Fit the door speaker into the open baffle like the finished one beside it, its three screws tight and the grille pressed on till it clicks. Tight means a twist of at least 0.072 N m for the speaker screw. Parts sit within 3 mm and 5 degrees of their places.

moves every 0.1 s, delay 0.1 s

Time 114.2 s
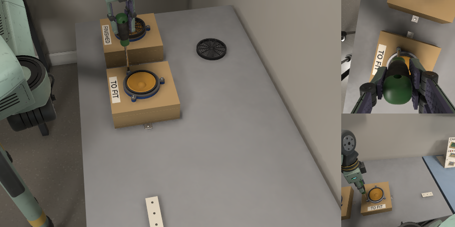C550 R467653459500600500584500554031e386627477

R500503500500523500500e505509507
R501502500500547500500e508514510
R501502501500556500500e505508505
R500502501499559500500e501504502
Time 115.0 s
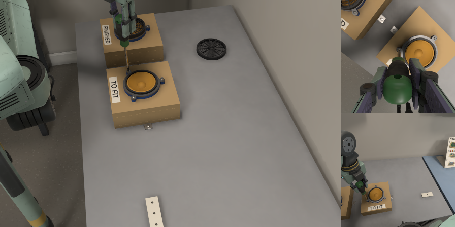C550 R467653459500600501564500423031e388631479

R501502500499560500500e502503502
R501502500500560500500e501501501
R501502500500560500500e501501501
R501502499500560501500e500499499
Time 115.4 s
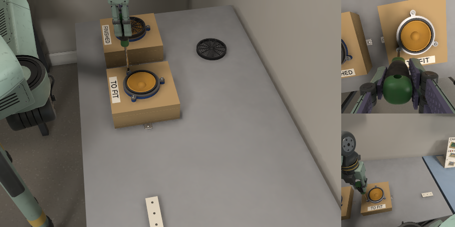C550 R467653459501600500481500402031e388631480

R501502499500561501500e501500500
R500502499500560500500e502503502
R500502500500561500500e500501501
R500502500500559501500e501500500
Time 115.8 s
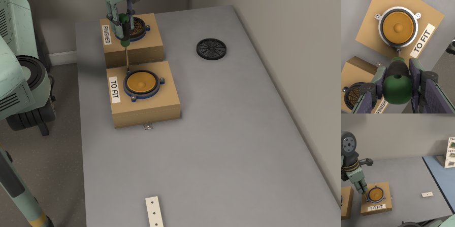C550 R467653459501600500407501464031e389632480

R500502499500559501500e500498499
R500502499500559501500e500499500
R500502500500560500500e502503502
R500502500500560500500e500502501
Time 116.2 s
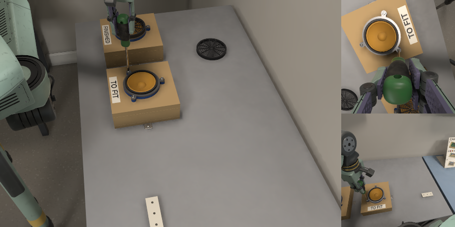C550 R467653458500600500408500540031e389632480

R500502500500559500500e500501500
R499502499500555500500e499501500
R499502500500536500500
R500502500500513500500
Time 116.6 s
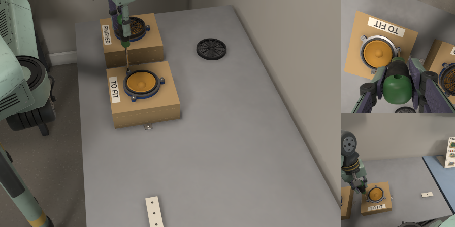C550 R467653458500600500459500591031e389632480

hold
hold
R500498500500497500500
R500495500500490500500e494489493
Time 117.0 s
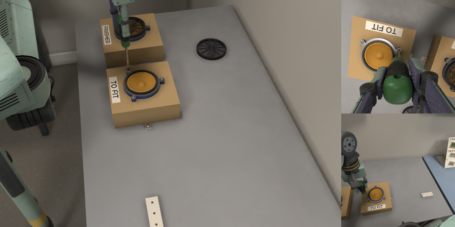C550 R467653458500600500458500591031e389632480

R500495500500471500500e488480486
R500497499500452500500e491484488
R501499500500443500500e497494495
R502500501500443500500e500500500
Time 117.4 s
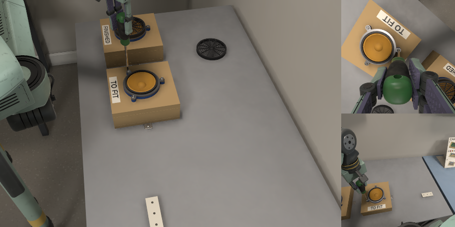C550 R467652458500600500413500550031e386626476

R501500501500442500500e500501501
R500500501500443500500e499499500
R500500501500442500500e500501501
R500500501500441500500e500500500
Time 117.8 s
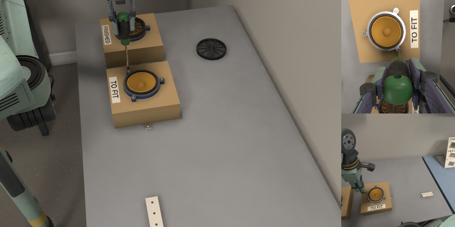C550 R468652459500600500407500464031e386626476

R500500501500443500500e499500500
R500500501500442500500e499500500
R500500501500441500500e500502501
R499500501500441500500e500501500
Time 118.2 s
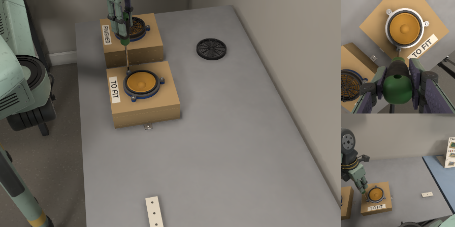C550 R468652459500600500478500402031e386627476

R499500500500443500500e498499499
R499500500500443500500e499501500
R499500500500442500500e500501500
R499500500500443500500e500502501
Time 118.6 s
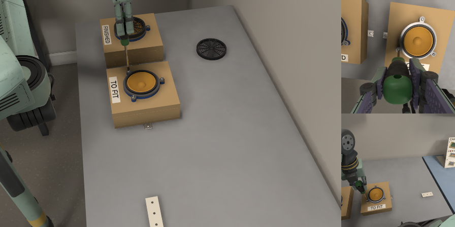C550 R467652459500600500560500420031e386627476

R499500500500442500500e500500500
R499500500500442500500e499499499
R499500499500442501500e500500500
R499500499500442500500e500500500
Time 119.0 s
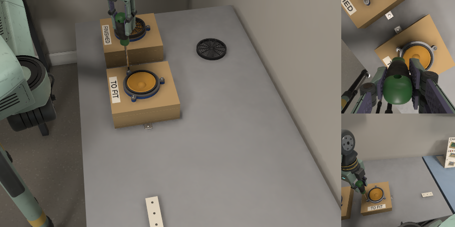C550 R467652459500600500599500485031e386627476

R499500499500442500500e500501501
R499500499499447500500e499499499
R500503499499467500500
R500505500500492500500e500503502
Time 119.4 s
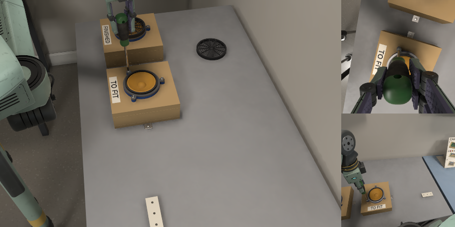C550 R467653459500600500585500553031e385626476

R501503500500522500500
R501502501500547500500e512518514
R501502501500558500500e507510507
R500502501500560500500e500504502
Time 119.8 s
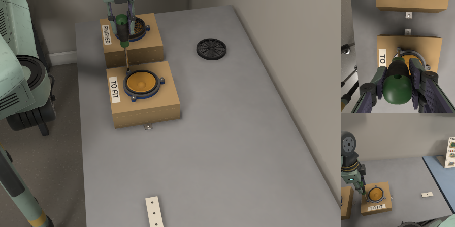C550 R467653459500600500600500501031e388631480

R501502500500560500500e500501501
R501502501499559500500e499500500
R501502500499560500500e500500500
R501502500500559500500e500500499
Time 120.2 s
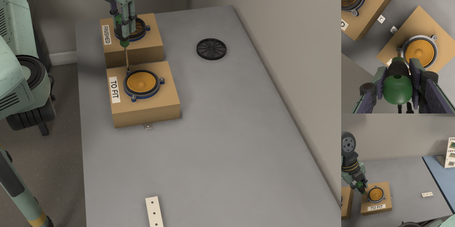C550 R467653459500600500555500416031e388631480

R501502500500560500500e501501500
R501502500499560500500e502503502
R501502500500560500500e501501501
R501502499500559500500e501500500
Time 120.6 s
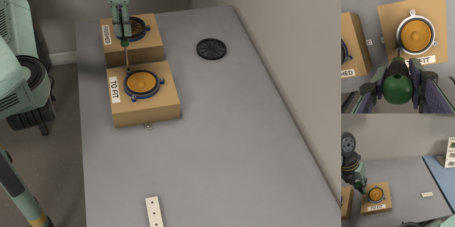C550 R467653459501600500469501405031e388632480

R501502499500559501500e500498499
R501502499500560501500e500499500
R500502500500560501500e501502502
R500502500500558500500e500500500
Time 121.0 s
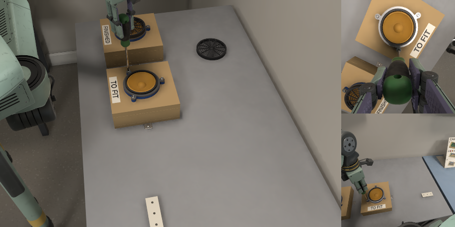C550 R468653459500600500411501454031e389632480

R500502500500560501500e500500500
R500502499500560501500e499499499
R500502499500559500500e500500500
R499502500500558500500e498499499
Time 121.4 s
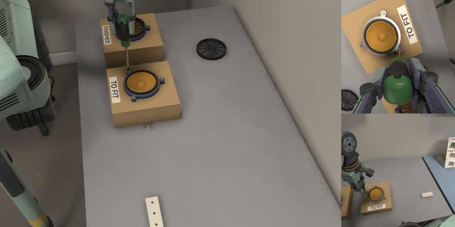C550 R467653458500600500408500540031e389631480

R499502500500559500500e499501500
R500502500500555500500e503505503
R500502500500536501500
R500502500500513500500
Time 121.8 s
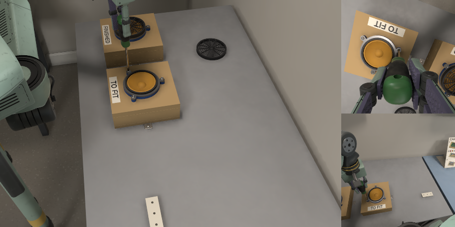C550 R467653458500600500458500591031e390633481

hold
hold
R501498500500496500500
R501495500500489500500
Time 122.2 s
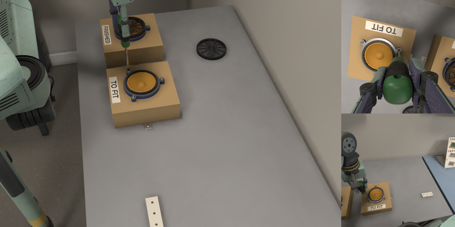C550 R467653458500600500458500591031e390633481

R500495500500471500500
R500498500500452500500e489481486
R501499500500444500500e494488491
R501500501500443500500e499497498
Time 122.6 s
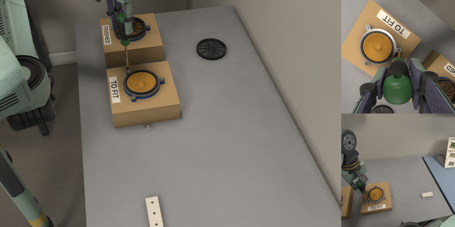C550 R468652458500600500408500539031e386626476

R501500501500443500500e500500500
R501500501500443500500e501501501
R500500501500443500500e500501501
R500500501500443500500e499501500
